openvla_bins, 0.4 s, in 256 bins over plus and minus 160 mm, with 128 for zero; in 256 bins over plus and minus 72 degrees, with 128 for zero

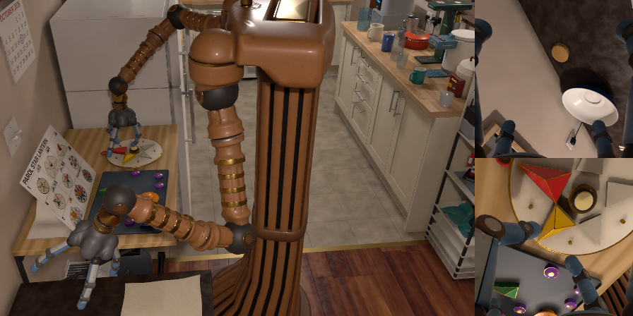R -523 -75 2103, -3 84 54, 96 17 -21, 55, tips 0 -38 179, 143 0 160, 0 37 179, -145 0 158. L -447 310 1256, -53 73 43, 76 20 61, 195, tips 0 110 179, 110 0 179, 0 -110 179, -110 0 179. Base. Camera 1192, 0 -84 -55

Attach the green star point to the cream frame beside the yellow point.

128 124 125 128 128 128 72 128 128 128 128 128 128 128 128 128 129 128 128 128 128 128 128 128 128 255 128 128 128 128 128 128 128 128 128 128 128 128 128 128 128
